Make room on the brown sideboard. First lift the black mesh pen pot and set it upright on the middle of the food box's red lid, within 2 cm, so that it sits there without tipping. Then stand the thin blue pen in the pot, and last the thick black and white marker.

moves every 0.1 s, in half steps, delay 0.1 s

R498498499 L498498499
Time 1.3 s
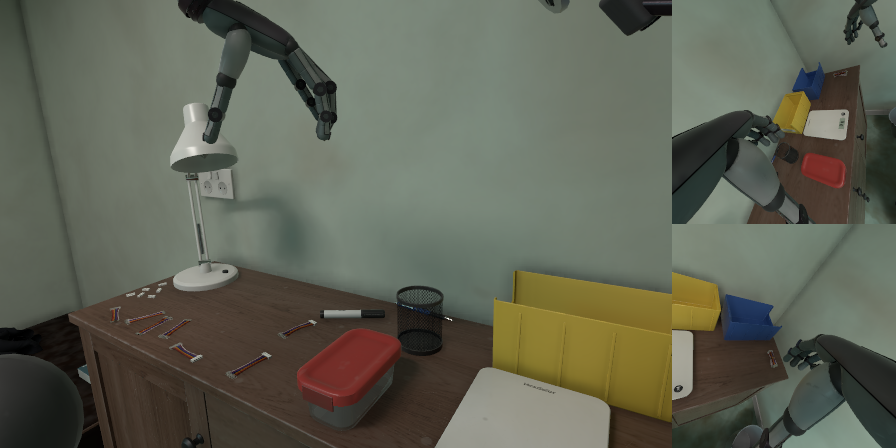C514 R565529295500600500599500516114t515476637i521609641m504609641r487610636l472611618e481473215 L481503377500600500401500483114t515524637i521391641m504391641r487390636l472389618e385482328

Lm500502500
Li498500500m500520499r500512501l500503502
Li496500500m500552482r501549491l498528508
Li495500500m502564459r502570464l501567494
Li496500500m503547445r503557438l505574459
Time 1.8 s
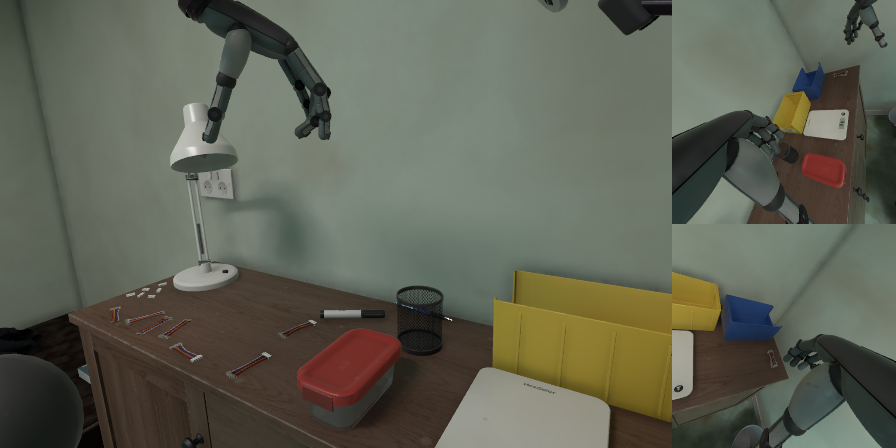C514 R565529295500600500599500516114t515476637i521609641m504609641r487610636l472611618e481473215 L481503377500600500401500483087t515525637i516391641m505454609r489455611l472444620e385482328

Lr502526453l506542441
Lr502505474l504510458
Lm500501495r501500491l502499484
Lt500499500i500501500l501499493
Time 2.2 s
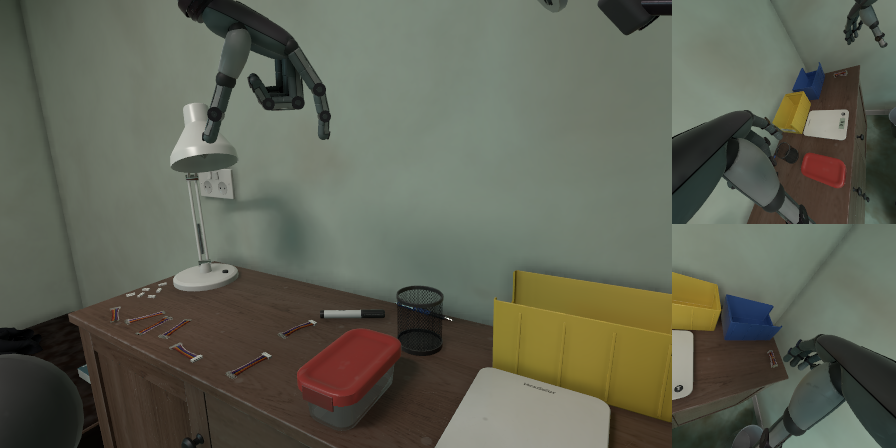C514 R565529295500600500599500516114t515476637i521609641m504609641r487610636l472611618e481473215 L481503377500600500401500483082t515525637i515391641m507465581r491468572l477469567e385482328

L504502501t500496502i500505500
L511506506500498500500t500493502i500505500
L526518516500496500500t500493502i500505500
L543530530500494500500t500497501i500501500
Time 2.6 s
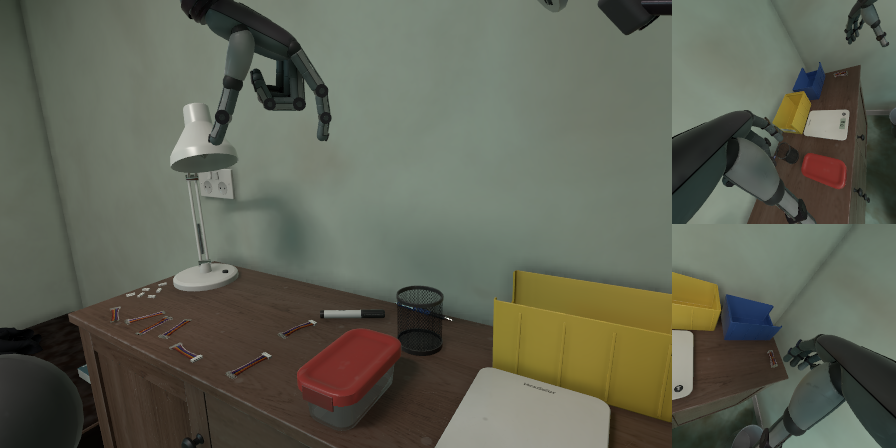C514 R565529295500600500599500516114t515476637i521609641m504609641r487610636l472611618e481473215 L483504378500600500402500483073t515519639i515396641m507465580r491468570l478468562e386482329

L560548544500492500500t500484504i500516501m500500498r500500498l500500499
L572564554500492500500t500498501i500502501m500500499r500500499l500500501
L578578559500492500500t500482503i500520500m500500498r500500498l500500499
L580584560501494498500t500507498i500494499m500500501r500500501l500500501
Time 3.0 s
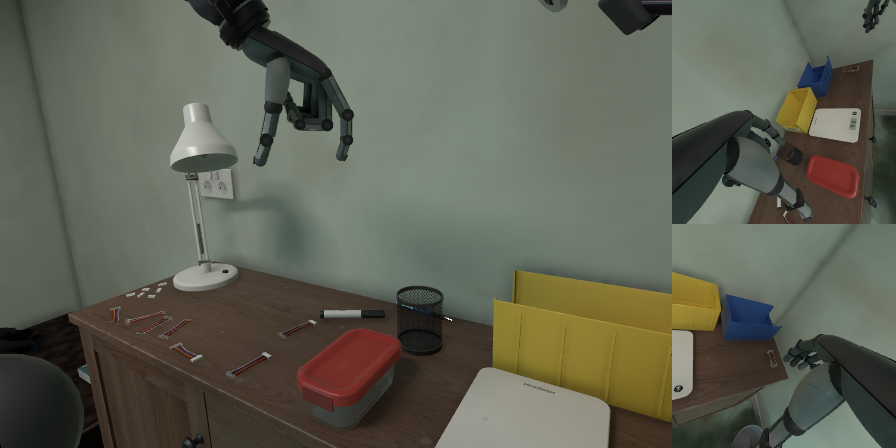C514 R565529295500600500599500516114t515476637i521609641m504609641r487610636l472611618e481473215 L495515387499600499402499478051t515504643i515412642m507465578r491468569l478468562e394478333

L580588560501494498500
L578590559501494498500
L580590558
L578592559501494498500
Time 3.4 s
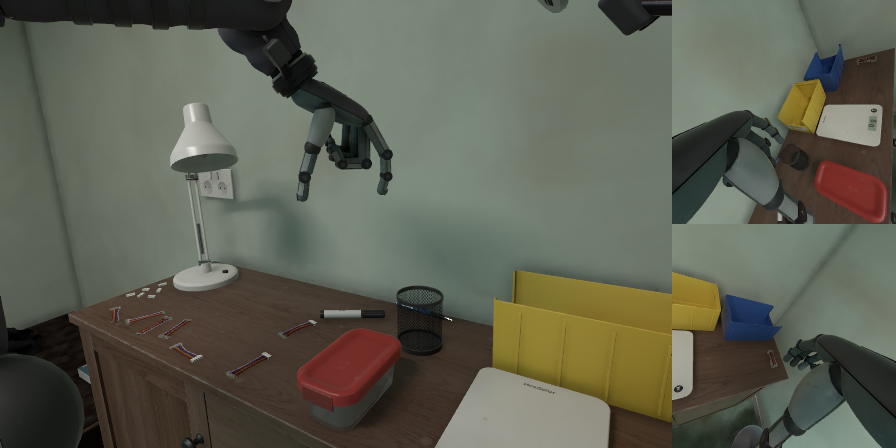C514 R565529295500600500599500516114t515476637i521609641m504609641r487610636l472611618e481473215 L508529397499600499403499475069t515516640i515400641m507465580r491468570l478468563e406474339

L577592558
L577594558501494498500
L575594557
L574596555501494498500
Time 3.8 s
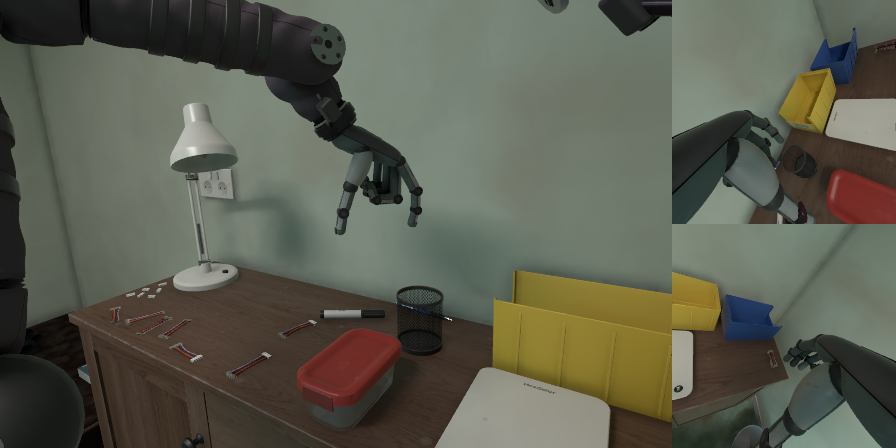C514 R565529295500600500599500516114t515476637i521609641m504609641r487610636l472611618e481473215 L521545407499600499404499473069t515516640i515400641m507465580r491468570l478468563e421473346

L572596554501494498500
L571600553501494498500
L564596548503494500500
L555592543503492500500
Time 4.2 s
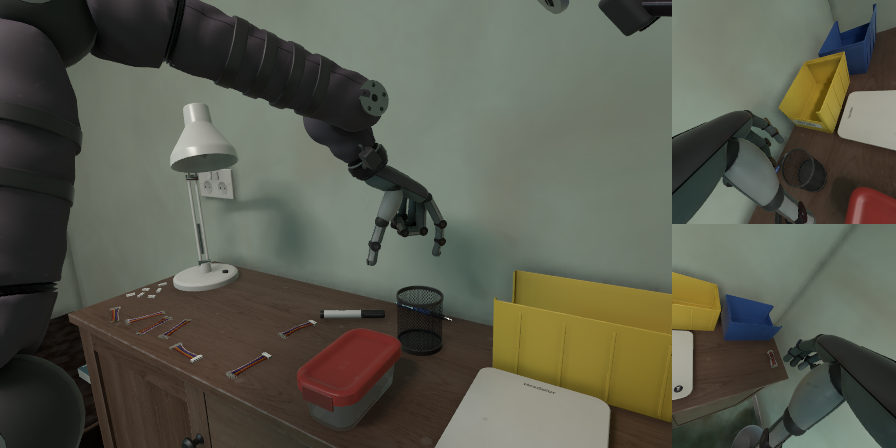C514 R565529295500600500599500516114t515476637i521609641m504609641r487610636l472611618e481473215 L532561415499600499405499470069t515516640i515400641m507465580r491468570l478468563e438475353

L541576531
L529554521501494498500
L515534513
hold
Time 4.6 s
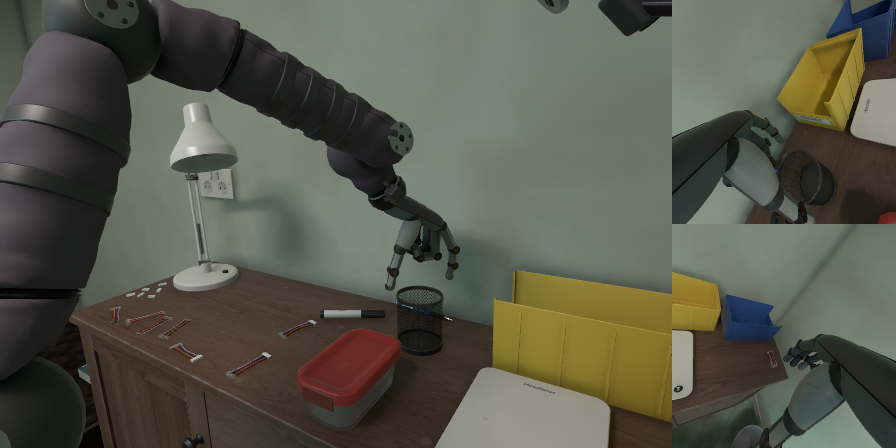C514 R565529295500600500599500516114t515476637i521609641m504609641r487610636l472611618e481473215 L537569419499600500406499467069t515516640i515400641m507465580r491468570l478468563e448478357

hold
L500498497501500498500
hold
hold
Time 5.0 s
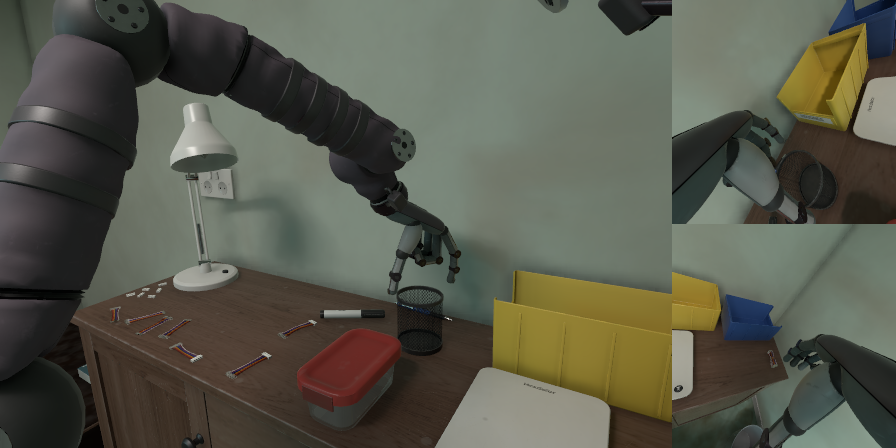C514 R565529295500600500599500516114t515476637i521609641m504609641r487610636l472611618e481473215 L537570419500600500406500467069t515516640i515400641m507465580r491468570l478468563e449478357

L498502499
L497510497
L497524497
L497534497
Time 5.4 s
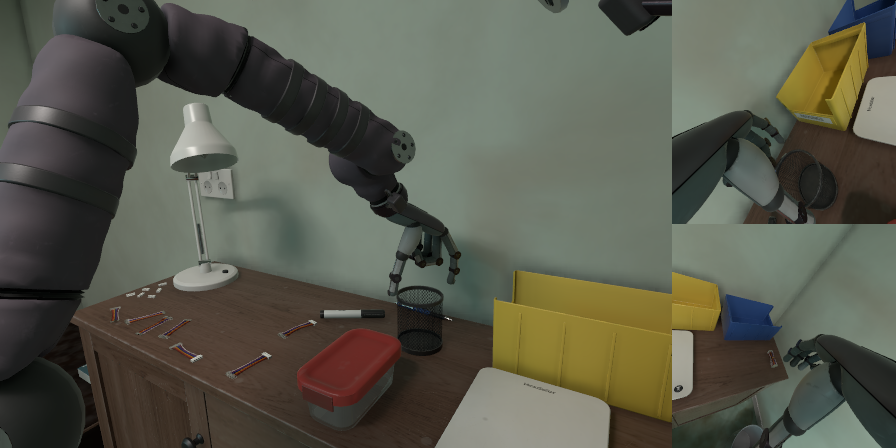C514 R565529295500600500599500516114t515476637i521609641m504609641r487610636l472611618e481473215 L537572419500600500406500467069t515516640i515400641m507465580r491468570l478468563e449478358

L494544498
L494546498t500496500i500505500
L494538498
L497526497t500496500i500505500
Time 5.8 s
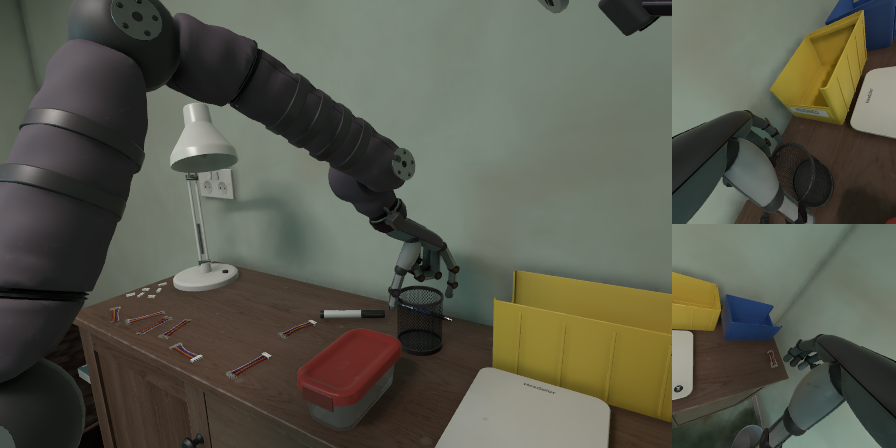C514 R565529295500600500599500516114t515476637i521609641m504609641r487610636l472611618e481473215 L536579419500600500406500467064t515513640i515404641m507465580r491468570l478468563e451480359

Lt500497500i500505500
L498506499t500497500i500505500
L498500499t500497500i500505500
Lt500497500i500505500
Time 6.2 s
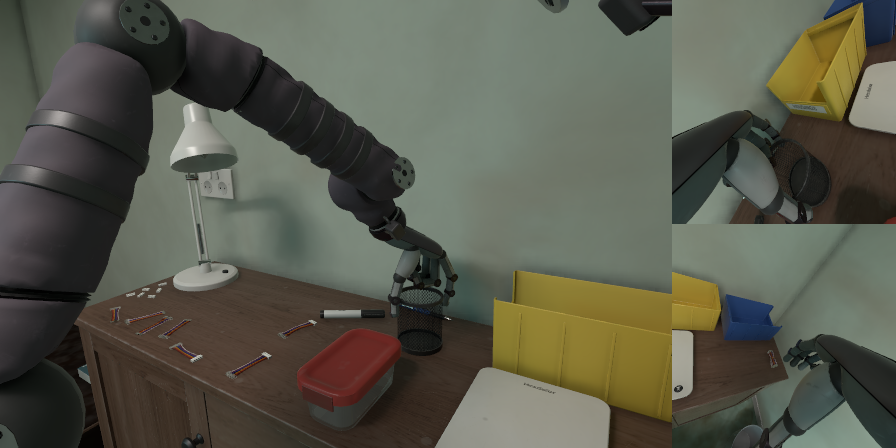C514 R565529295500600500599500516114t515476637i521609641m504609641r487610636l472611618e481473215 L536581419500600500406500467057t515509640i515410641m507465580r491468570l478468563e452480360

Lt500497500i500505500
Lt500497500i500505498
Lt500497500i500505495
Lt500497500i500505493
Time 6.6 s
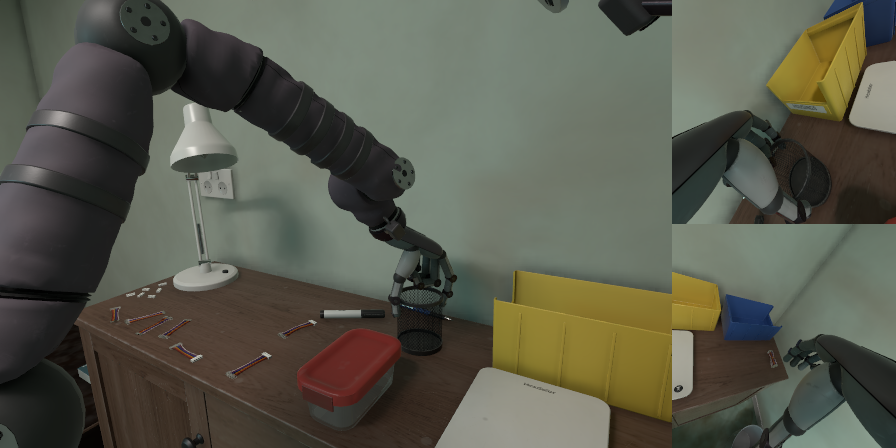C514 R565529295500600500599500516114t515476637i521609641m504609641r487610636l472611618e481473215 L536581419500600500406500467051t515506640i515416637m507465580r491468570l478468563e452480360

Lt500499500i500502501
Lt500493501i500506503m500500498r500500498l500500498
Lt500488501i501511502m500500496r500500496l500500497
Lt500487501i501513499m500500496l500500497
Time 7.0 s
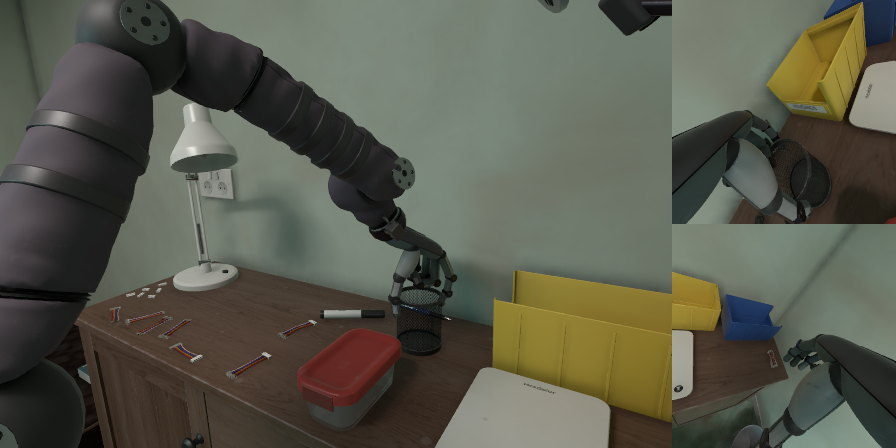C514 R565529295500600500599500516114t515476637i521609641m504609641r487610636l472611618e481473215 L536581419500600500406500467049t515505640i515418639m507465577r491468567l478468561e452480360

Lt500487501i501512498m500500496r500500496l500499497
Lm500500496r500499496l500499497
L498496496m500500496l500499497
Lm500500496r500499497l500499497
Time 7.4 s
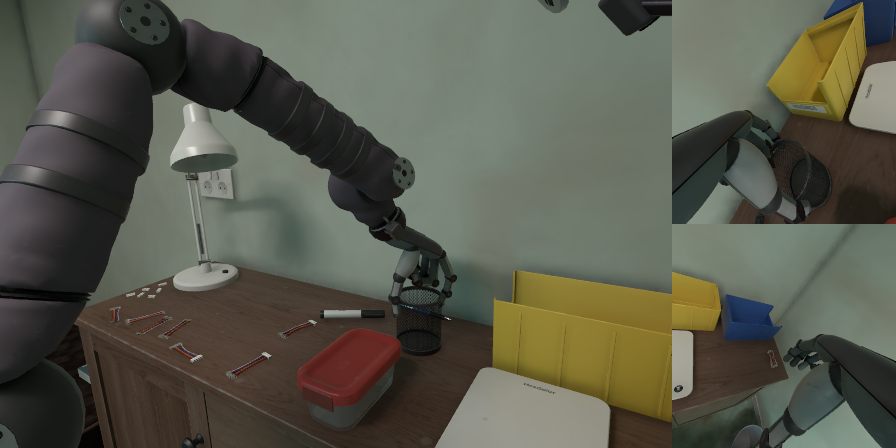C514 R565529295500600500599500516114t515476637i521609641m504609641r487610636l472611618e481473215 L536581419500600500406500467049t515505640i515418639m507465572r491467563l478467557e452480360

Lt501486501m500500496r500499497l500499497
hold
Lm500499497r500499497l500499497
hold
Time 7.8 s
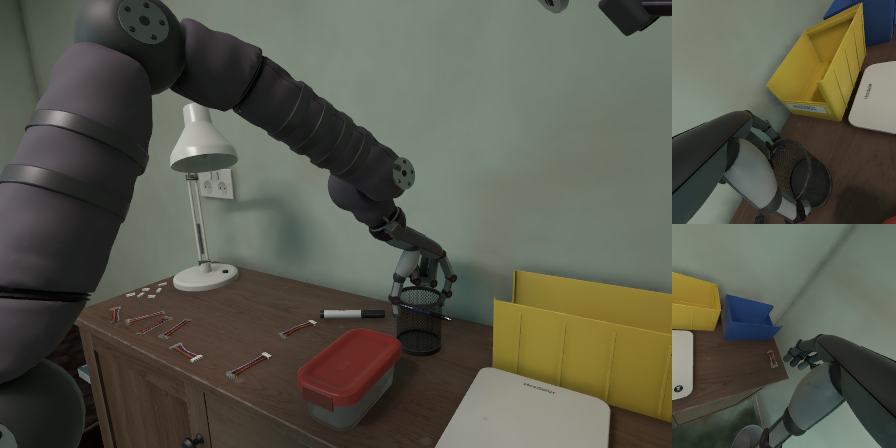C514 R565529295500600500599500516114t515476637i521609641m504609641r487610636l472611618e481473215 L536581419500600500406500467049t515505640i515418639m507465568r491466560l478466554e452480360

hold
L498494499m500498499r499498499l499499499
L497488497
L495474496
L492456491501502498500
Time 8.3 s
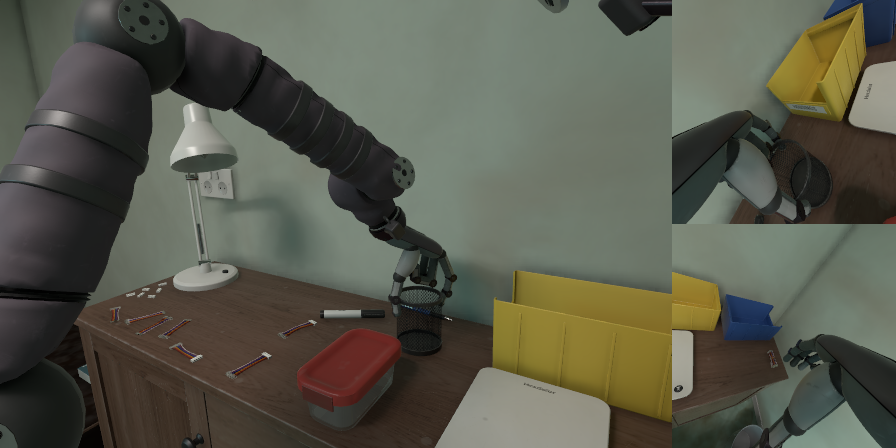C514 R565529295500600500599500516114t515476637i521609641m504609641r487610636l472611618e481473215 L536580419500600500406500467050t515505640i515418639m507462566r490463557l477464552e451480359

L482434480500506500500
L471414469500510500500
L454406449500512500500
L438408431500514500500
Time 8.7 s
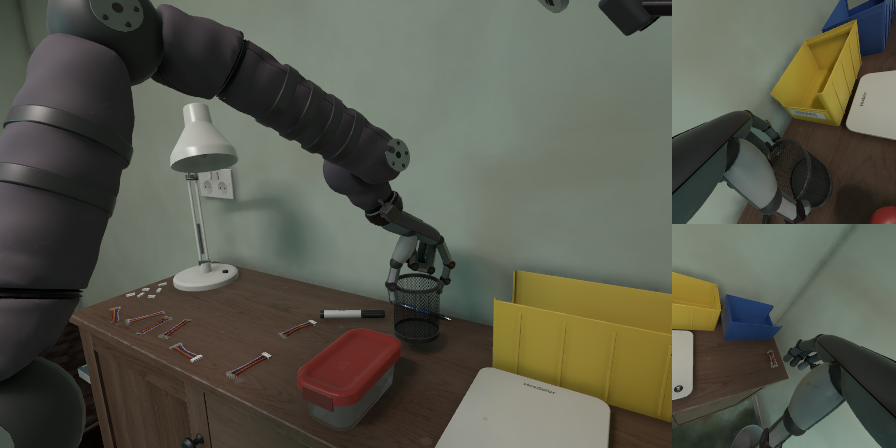C514 R565529295500600500599500516114t515476637i521609641m504609641r487610636l472611618e481473215 L533570416500600500405500470050t515505640i515418639m507462566r490463557l477464552e443476355

L423422414500516500500
L414438403500516500500
L406458397500518500500
L403478394499518502500
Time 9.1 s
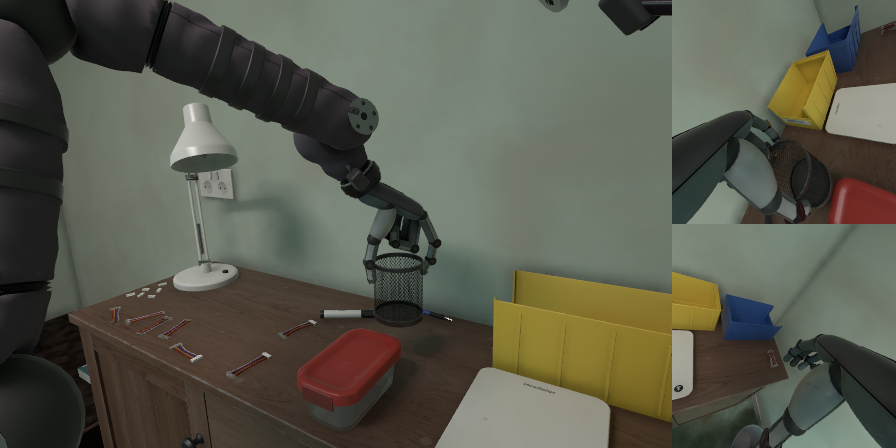C514 R565529295500600500599500516114t515476637i521609641m504609641r487610636l472611618e481473215 L522558403501600501402501478050t515505640i515418639m507462566r490463557l477464552e423473347

L409498402499518502500
L423514414499518502500
L444520436499516502500
L463522457499512502500
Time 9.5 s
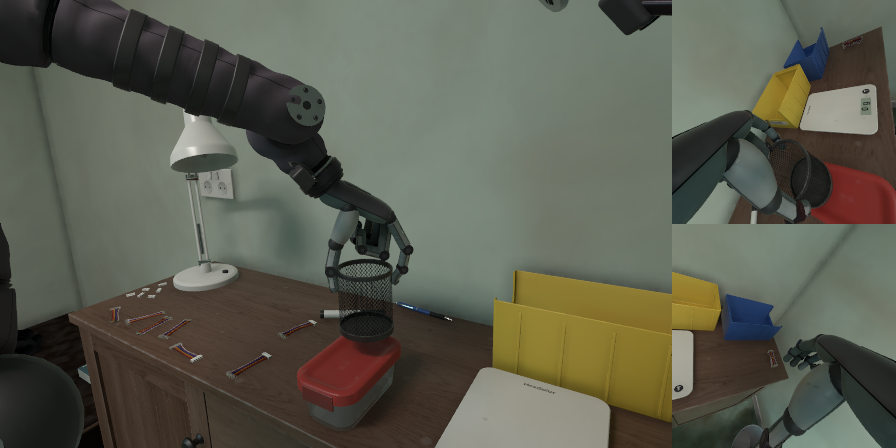C514 R565529295500600500599500516114t515476637i521609641m504609641r487610636l472611618e481474215 L508558388501600501401501488050t515505640i515418639m507462566r490463557l477464552e407474340

L478514477
hold
hold
hold
